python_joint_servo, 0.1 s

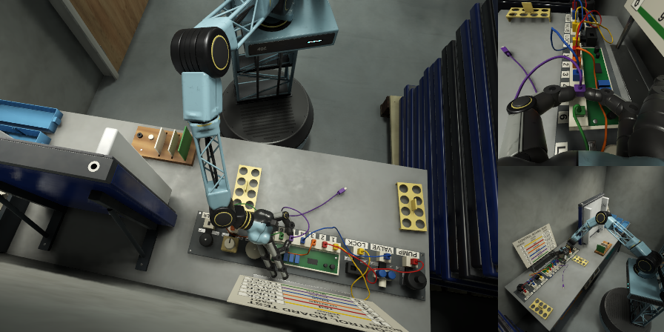R joints 35 65 21 82 55 50 -45, 867 -72 71, 36 76 -53, 91 -41 2, 13, tips 0 -21 157, 30 125 157, 0 15 159, -30 126 155. Torso joints 465. Base. Camera 993 -209 1140, -36 3 -93, 15 99 -3
arm.servo_j([0.615, 1.137, 0.365, 1.439, 0.953, 0.876, -0.778])
arm.gripper.move(0.013)
arm.move_thumb(0.000, -0.021, 0.157)
arm.move_index(0.030, 0.125, 0.157)
arm.move_middle(0.000, 0.015, 0.159)
arm.move_ring(-0.030, 0.126, 0.155)
torso.move(0.465)
base.move(0.000, 0.000, 0.000)

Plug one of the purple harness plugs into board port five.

arm.servo_j([0.618, 1.133, 0.365, 1.433, 0.946, 0.895, -0.771])
arm.gripper.move(0.000)
arm.move_thumb(0.000, -0.003, 0.146)
arm.move_index(0.030, 0.125, 0.156)
arm.move_middle(0.000, -0.013, 0.141)
